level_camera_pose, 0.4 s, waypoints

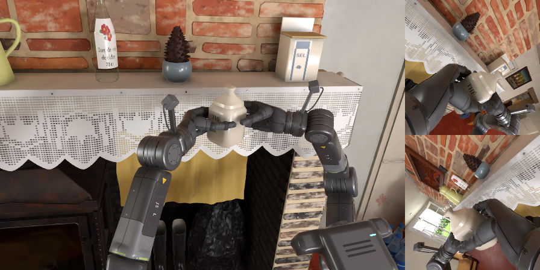R 89 306 758, -91 -4 -40, -40 2 91, 96, tips 15 -11 123, 21 105 124, 4 106 125, -12 107 122, -28 103 103. L 62 314 744, 92 3 40, 40 -1 -92, 72, tips 15 -5 124, 21 -92 126, 4 -92 126, -13 -92 122, -27 -88 110. Camera 1968, 2 44 90, 100 -4 0
R522577440409496460460502591096t500500500i500500500m500500500r500500500l500500500 L516578436592503540540499408072t500500500i500500500m500500500r500500500l500500500

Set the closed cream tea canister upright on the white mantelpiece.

R522577440409496460460502591070t500518501i500493501m500481500r500480500l501486506 L516578436592503540540499408057t501462494i500525499m500514499r501506500
